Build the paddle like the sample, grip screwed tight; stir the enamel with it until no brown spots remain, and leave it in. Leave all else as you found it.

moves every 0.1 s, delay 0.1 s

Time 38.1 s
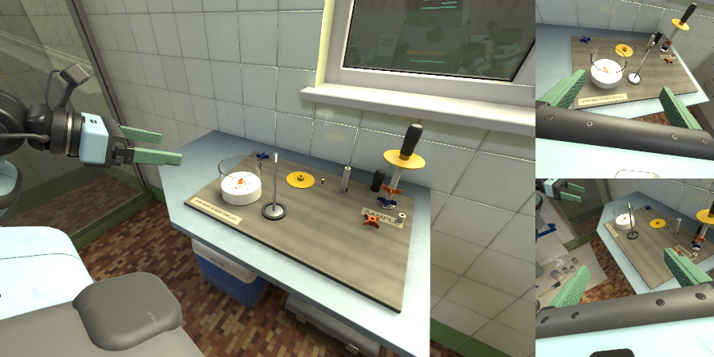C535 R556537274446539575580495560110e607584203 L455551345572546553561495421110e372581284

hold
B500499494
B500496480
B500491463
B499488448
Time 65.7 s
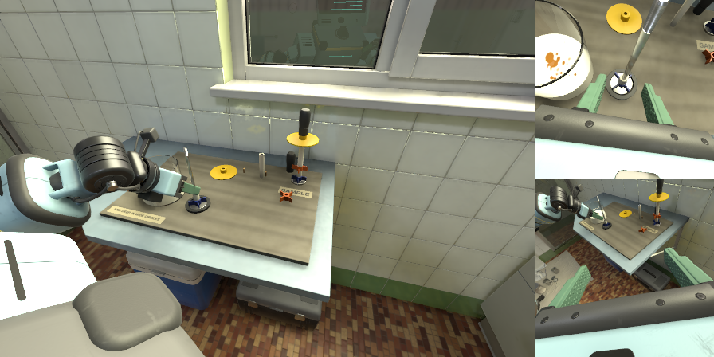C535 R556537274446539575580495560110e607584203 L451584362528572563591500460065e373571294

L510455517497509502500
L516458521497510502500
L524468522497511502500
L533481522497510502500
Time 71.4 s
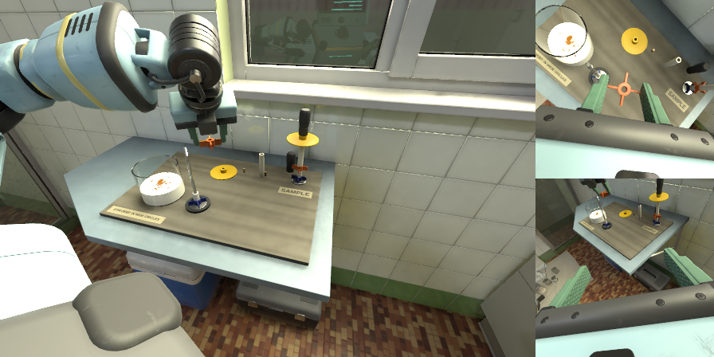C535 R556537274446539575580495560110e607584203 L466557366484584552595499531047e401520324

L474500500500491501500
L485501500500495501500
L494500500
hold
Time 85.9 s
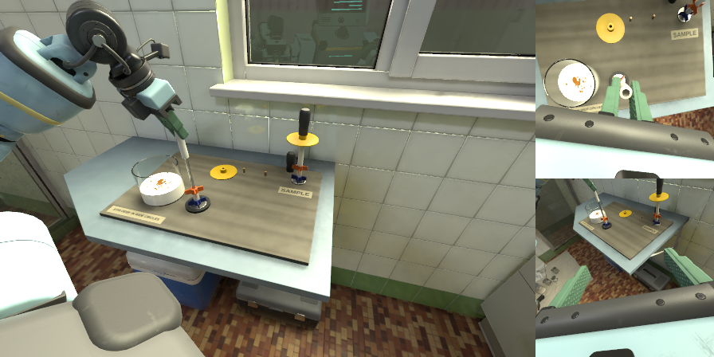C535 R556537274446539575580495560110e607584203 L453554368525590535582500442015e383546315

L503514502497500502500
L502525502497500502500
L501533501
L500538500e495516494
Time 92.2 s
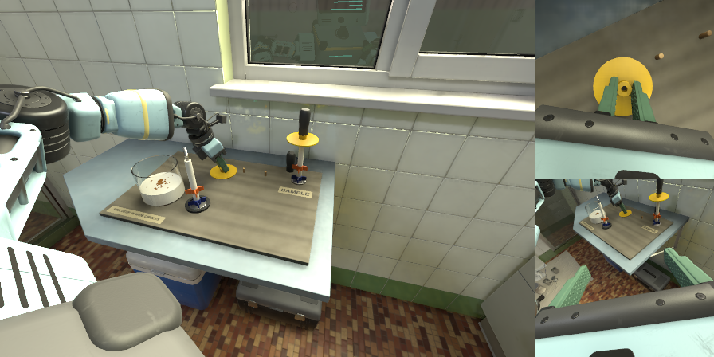C535 R556537274446539575580495560110e607584203 L464603408530593523561500421020e409533332

L495464492
L493455487e481494489
L492451484
L491450481499499500500
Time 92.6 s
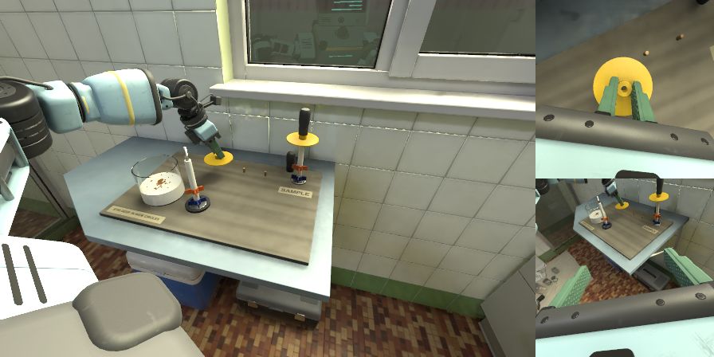C535 R556537274446539575580495560110e607584203 L462586404530593523561500421020e404530329

L491450477
L490453473
L489456469500499500500
L489461464
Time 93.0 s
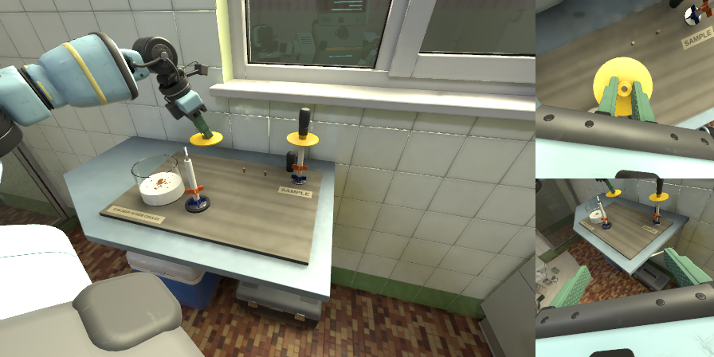C535 R556537274446539575580495560110e607583203 L457563392530593524562500422020e393529321

L488467459499499500500
L486477454
L485488450499499501500
L486499449
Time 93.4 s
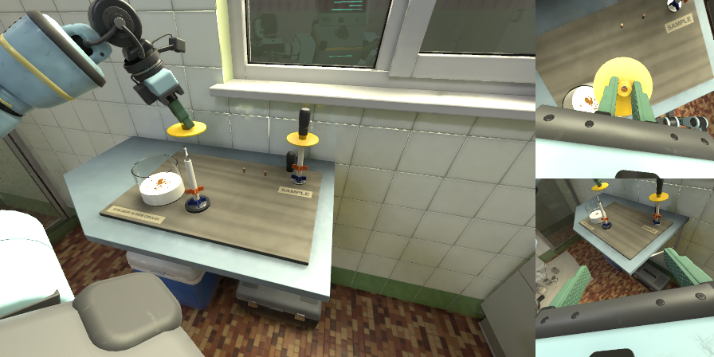C535 R556537274446539575580495560110e607583203 L453552375530592524563500423020e387536317

L487509452
L490513462e493535491
L493512474499500500500e494523491
L496508485
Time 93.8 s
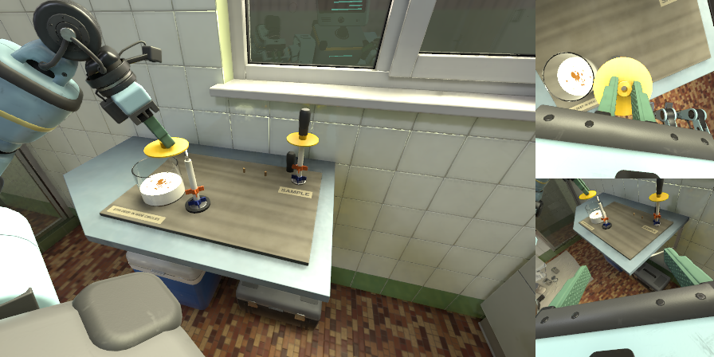C535 R556537274446539575580495560110e607584203 L448555357529592525564500423020e382553313

hold
L500501499
hold
hold
L503501506
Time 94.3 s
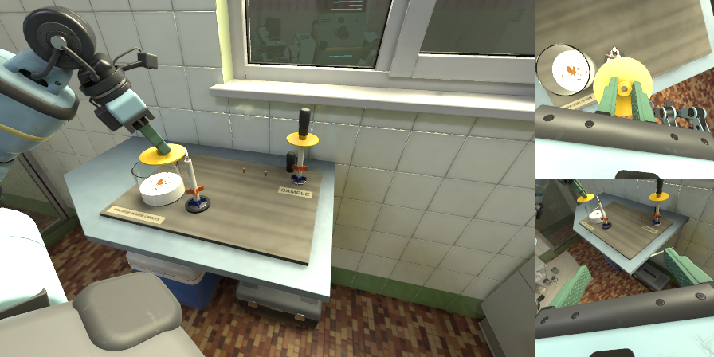C535 R556537274446539575580495560110e607584203 L447557355529593524564500423020e381556312

L506501513501500499500
L511502522502500498500
L514502528502500497500
L512502524502500498500
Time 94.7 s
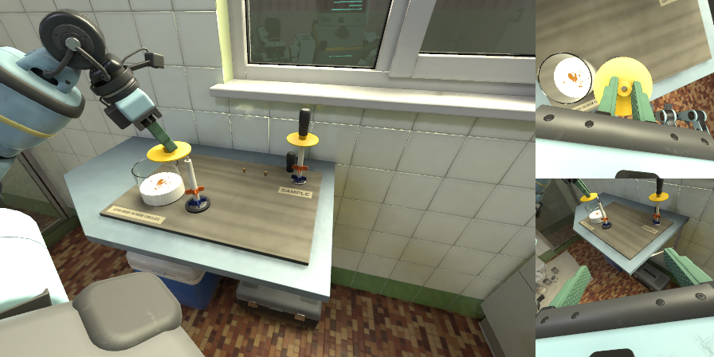C535 R556537274446539575580495560110e607584203 L450557360530592525564500423020e382553313

L508502516502499498500
L504501508
L501500503
hold
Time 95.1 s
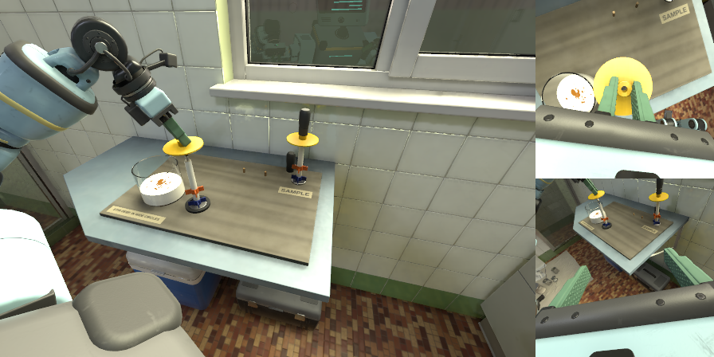C535 R556537274446539575580495560110e607584203 L454558368533591527564500424020e383549314

hold
hold
L500502500
L500504499
L500505499
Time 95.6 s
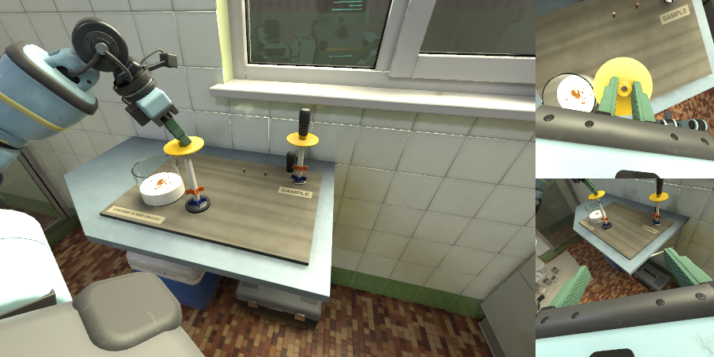C535 R556537274446539575580495560110e607584203 L454559368533590527564500424020e383549314

L500505500
L500505500
L499505500
L499505499
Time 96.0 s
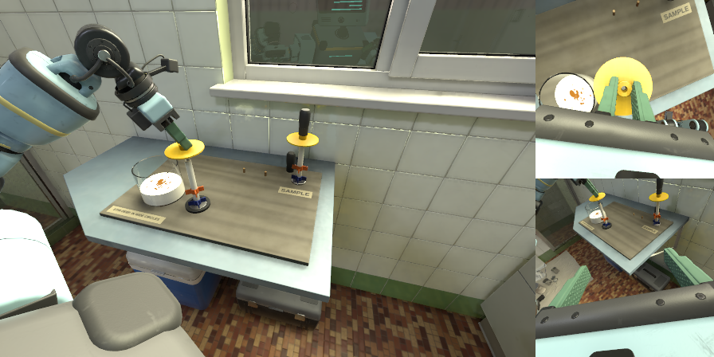C535 R556537274446539575580495560110e607584203 L454561368533590527564500424020e382551314

L499505499
L499505499
L499505500
L500505500
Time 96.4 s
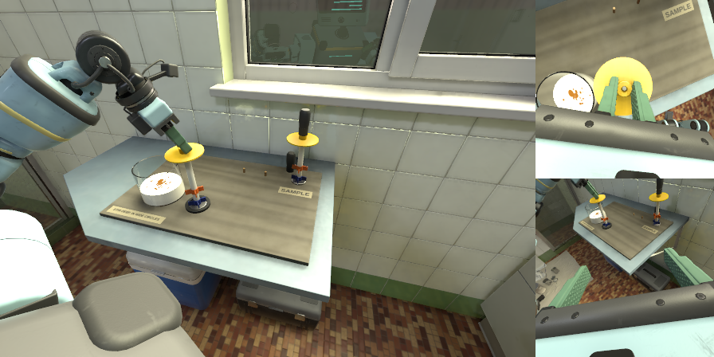C535 R556537274446539575580495560110e607584203 L453563367533590527564500424020e382553313

L500505500
L500505500
L500505500
L500504500500500501500
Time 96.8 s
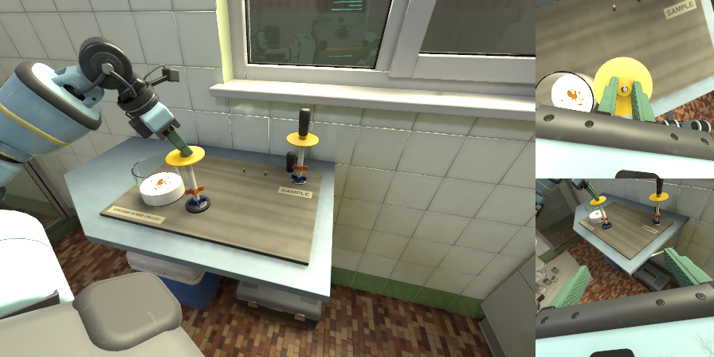C535 R556537274446539575580495560110e607584203 L453565367533590527564500423020e382554313

L500503500499500501500
L501502500499500501500
L501502501499500501500
L501502501499500502500
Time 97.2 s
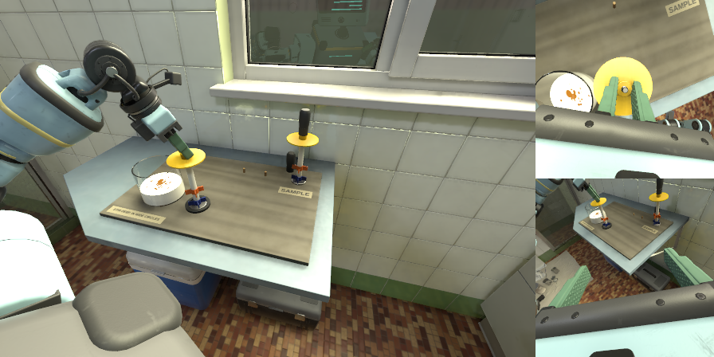C535 R556537274446539575580495560110e607584203 L453567368531591526564500423020e382553313

L501502500
L501502500499500501500
L500502500498500501500
L500503501
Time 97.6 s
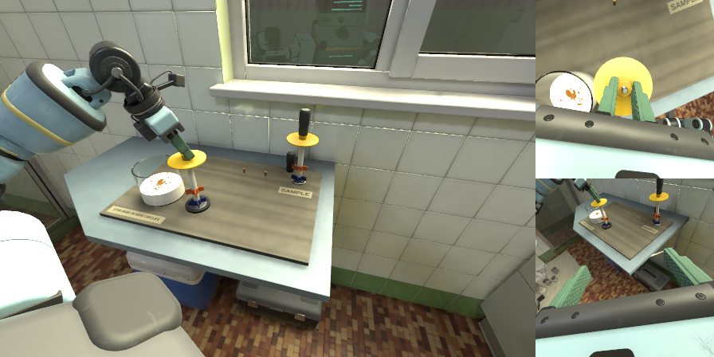C535 R556537274446539575580495560110e607584203 L454568368529592525564500423020e382552313

L500504501
L500500500
hold
hold
hold
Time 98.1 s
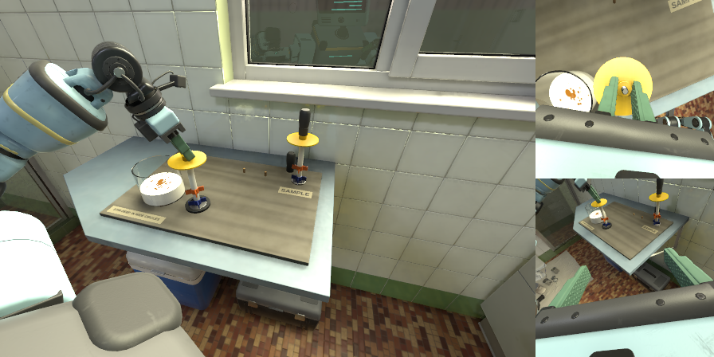C535 R556537274446539575580495560110e607584203 L454568368529593524564500423020e382551314

hold
hold
L500500500500500500525
hold
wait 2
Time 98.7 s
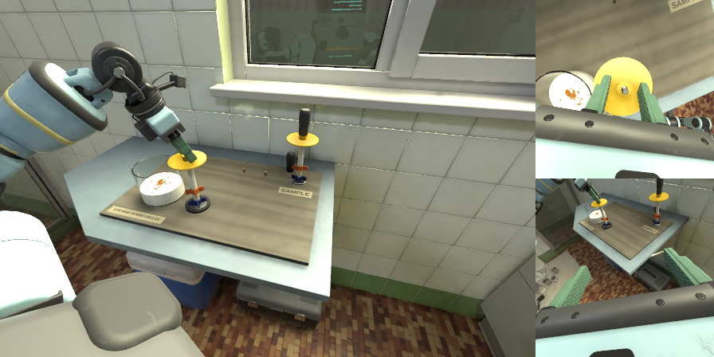C535 R556537274446539575580495560110e607584203 L454568368529593524564500423045e382551314

hold
L500496500
L500491500
L500481500
L500472500
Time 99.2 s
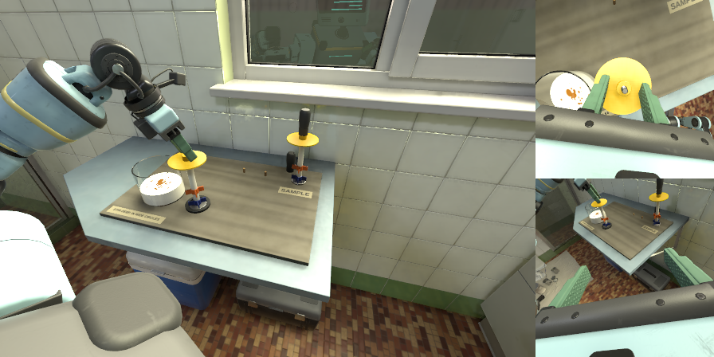C535 R556537274446539575580495560110e607584203 L454566368529593524564500423045e382550314

L500468499
L500467499
L500473500
L500482500
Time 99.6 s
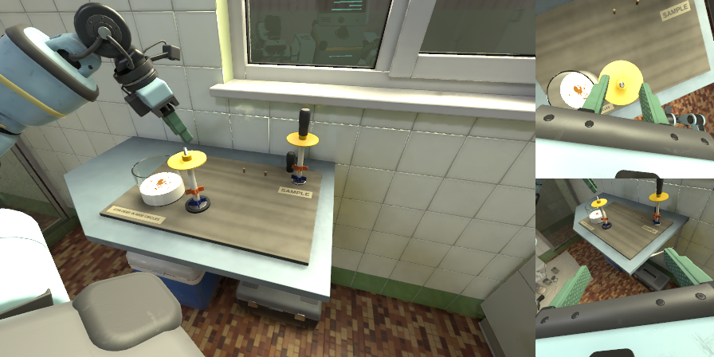C535 R556537274446539575580495560110e607584203 L454552368529593524565500424045e385540316

L500491500500501500500
hold
L500500500
hold
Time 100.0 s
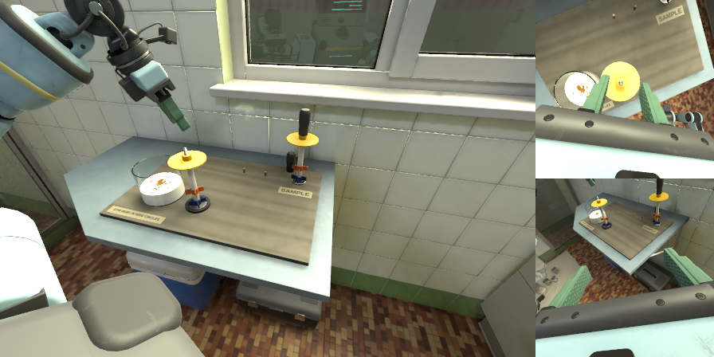C535 R556537274446539575580495560110e607584203 L454548368529593524564500423045e385538316

hold
B500502500
B500506499
B499511498
B498517498
B498522497
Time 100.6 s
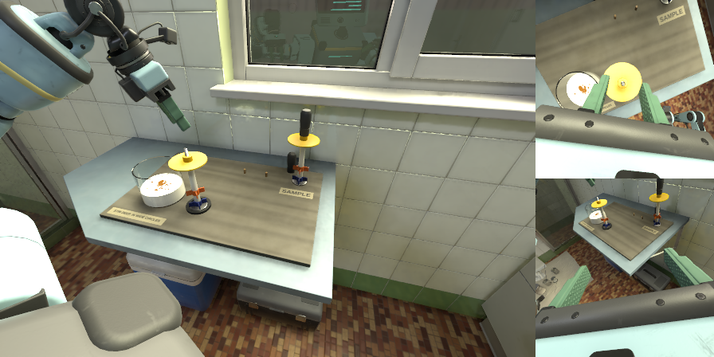C535 R556537274446539575580495560110e606584203 L454548368529593524564500423045e385538316

B498526496
B498529496
B498532495
B497534495
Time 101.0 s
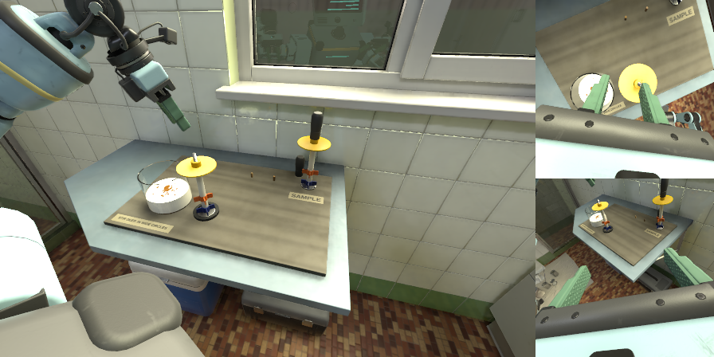C535 R556537274446539575580495560110e606584203 L454548368529593524564500423045e385538316

B497535495
B497536495
B498536494
B498535495
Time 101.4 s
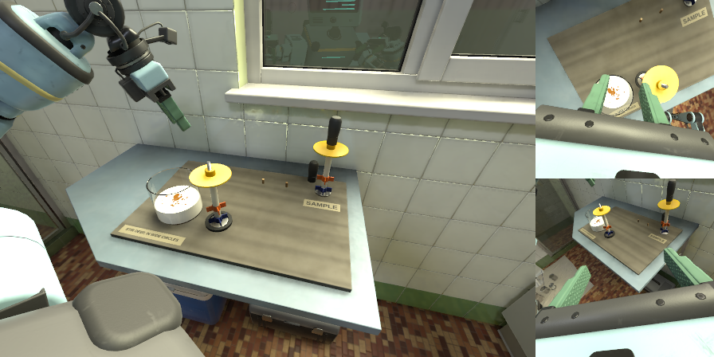C535 R556537274446539575580495560110e607584203 L454548368529593524564500423045e385539316

B497533495
B497531496
B498527496
B499523497
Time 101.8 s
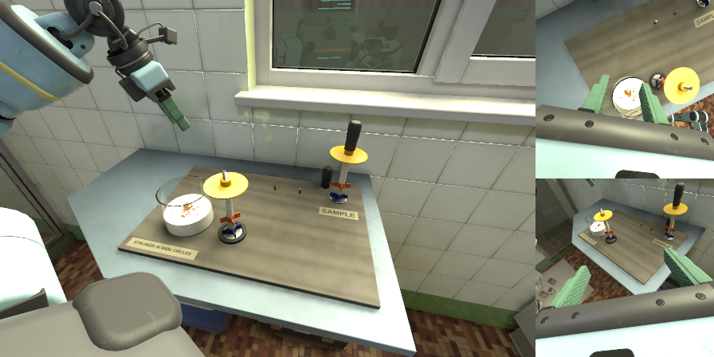C535 R556537274446539575580495560110e606584204 L454548368529593524564500423045e384538317

B499519497
B499514498
B499508498
hold
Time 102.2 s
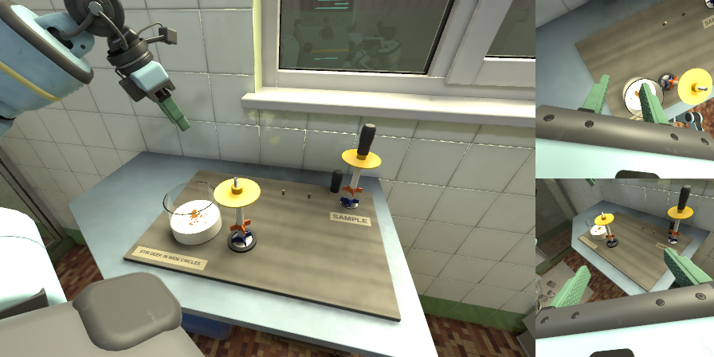C535 R556537274446539575580495560110e607584203 L454548368529593524564500423045e385538316

hold
hold
hold
hold
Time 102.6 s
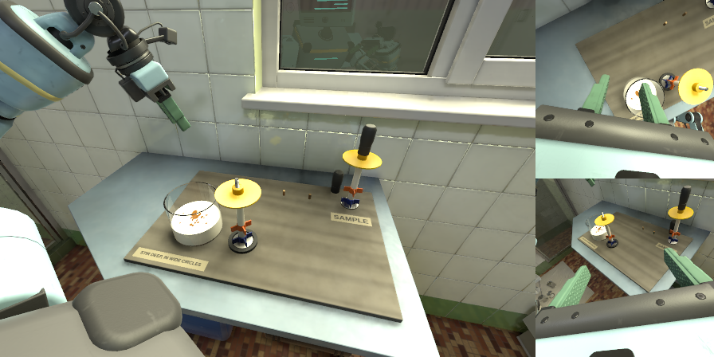C535 R556537274446539575580495560110e606584203 L454548368529593524564500423045e385538316

L506503501500501499500
L515507503501502499500
L526513505502503498500
L536518507503505496500
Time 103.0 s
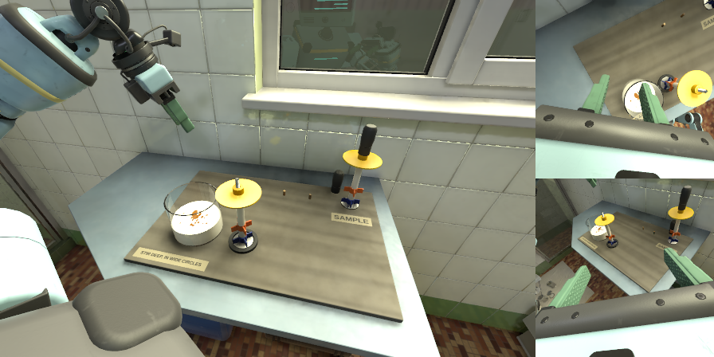C535 R556537274446539575580495560110e607584203 L458550369531592524562500422045e386536317

L543522509504507495500
L547523509505507494500
L548523509505508493500
L549524509505509492500
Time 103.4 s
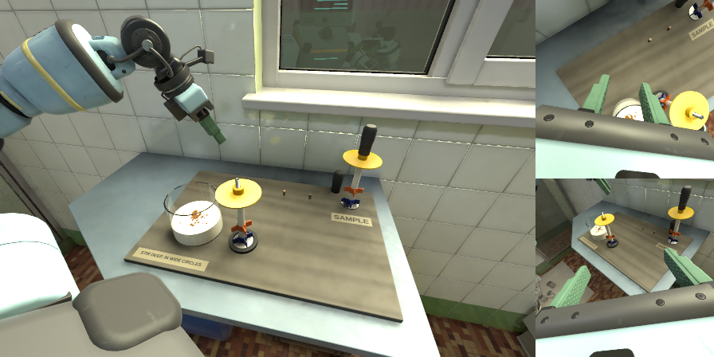C535 R556537274446539575580495560110e607584203 L477560372540588526554500416045e392530320

L549524509505510491500
L549524509505510490500
L549523509505511490500
L549523508504511489500e527501516
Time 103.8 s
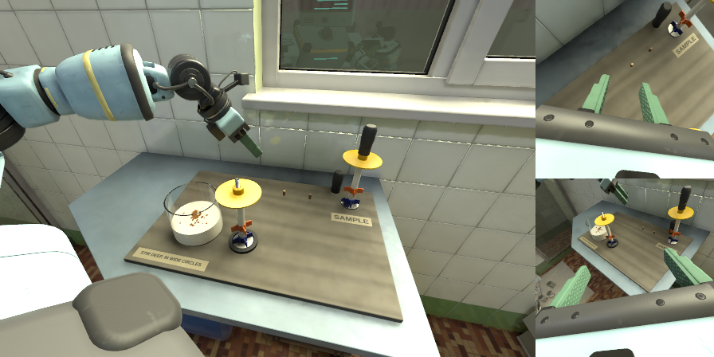C535 R556537274446539575580495560110e607584203 L495569375553581525543500410045e399525324

L549523507504511489500
L549524507504511489500
L549523507504512488500
L548523507503511488500
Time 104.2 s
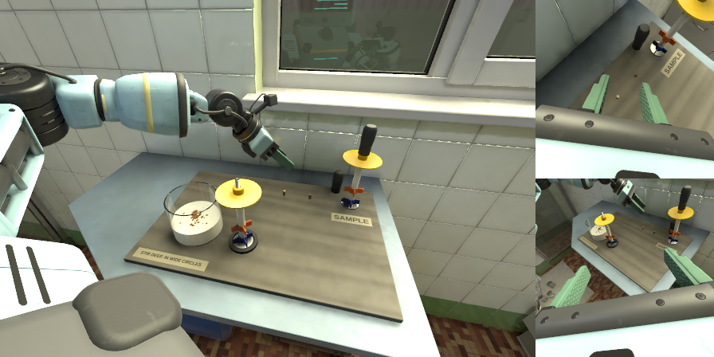C535 R556537274446539575580495560110e607584203 L516580378568571519527500404045e413526332

L545522507502510489500
L540520506502509491500
L529514505502507493500
L519508503501504495500
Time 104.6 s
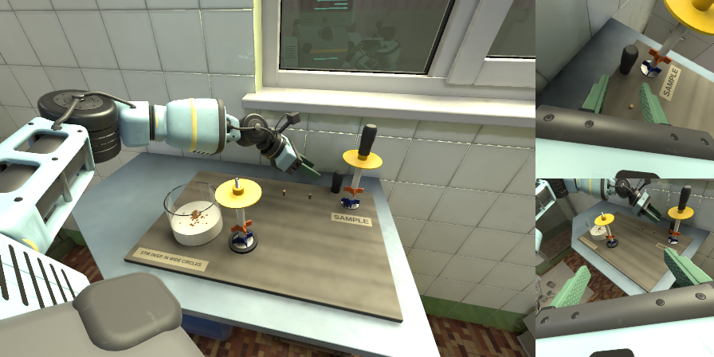C535 R556537274446539575580495560110e607584203 L537590381581559508510500401045e429540339

L509504502500502497500
hold
hold
hold
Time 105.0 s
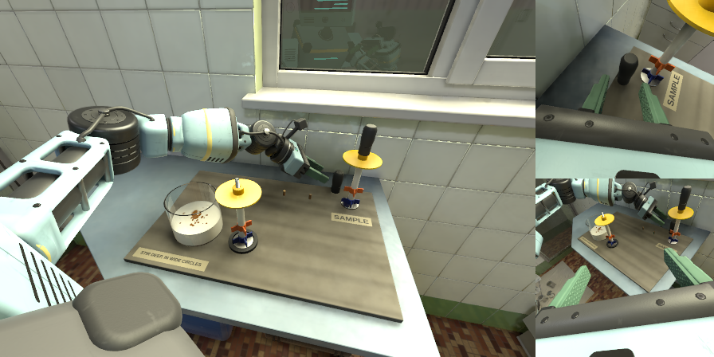C535 R556537274446539575580495560110e607584203 L541592382583556506507500400045e432543339

L506501499
L513504499
L521508500
L525508501
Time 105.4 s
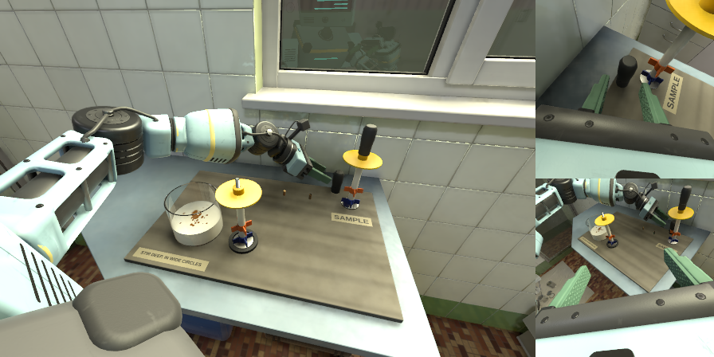C535 R556537274446539575580495560110e607584203 L544593382583556506507500400045e437544340

L522507500
L516505500
L508502500
hold
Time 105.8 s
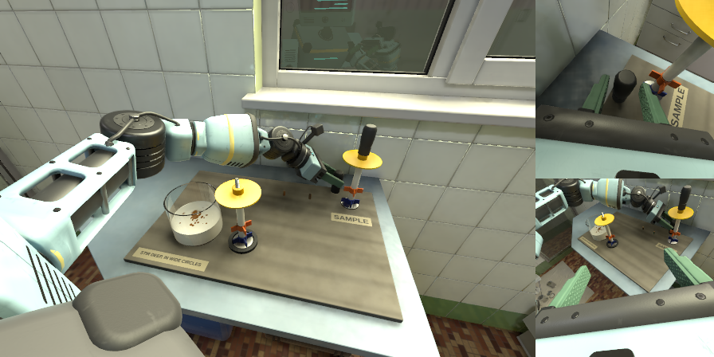C535 R556537274446539575580495560110e607584203 L552596382583556506507500400045e443545340

hold
L500500501500500500480
hold
hold
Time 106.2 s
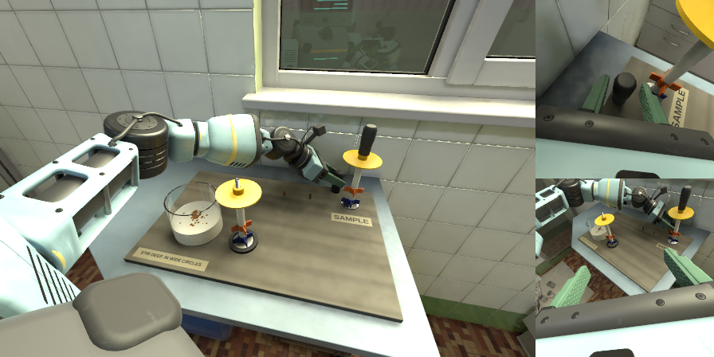C535 R556537274446539575580495560110e607584203 L553596382583556506507500400041e444545340

hold
L499499499500500500494
L498494499
L497487498
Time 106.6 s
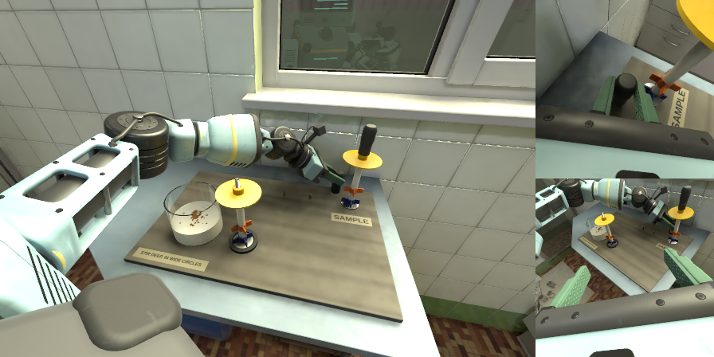C535 R556537274446539575580495560110e607584203 L553596382583556506507500400028e443545340

L490478493500499500500
L480471486
L472467482500498500500e463474494
L469468479500498501500
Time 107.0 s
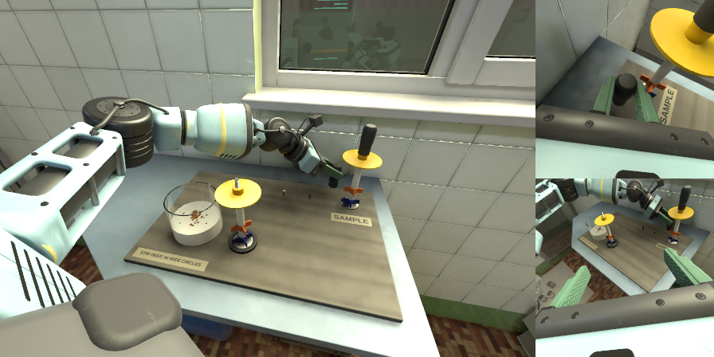C535 R556537274446539575580495560110e607584203 L548587379583556507509500400028e437538339

L468468477500498500500
L468468476500498500500
L467470476500497501500
L466472475500497501500
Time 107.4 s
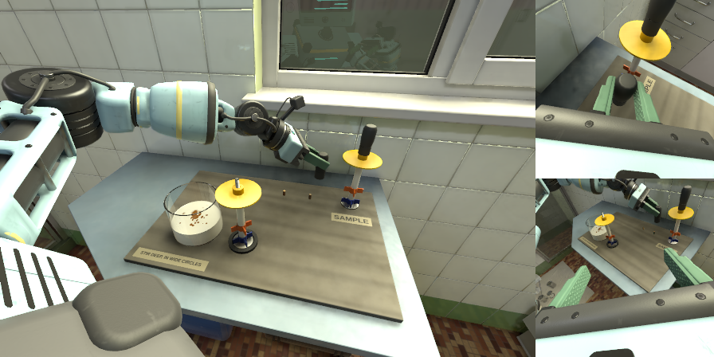C535 R556537274446539575580495560110e607584203 L534573369583555510512500401028e419527334

L465475473500497500500e458496480
L464478472499496500500e458507480
L463480471499496501500e459517480
L463481470500496501500
